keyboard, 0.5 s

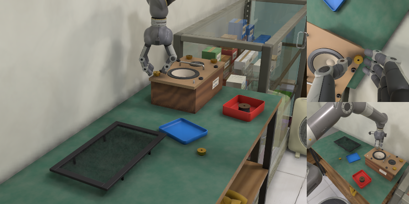R 11 527 1500, -3 100 0, -99 -3 10, 33, tips 0 -29 176, 30 26 178, 0 27 178, -30 27 178. Base. Camera 683, 0 41 91, 100 1 0

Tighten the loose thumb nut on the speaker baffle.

> w2 q55
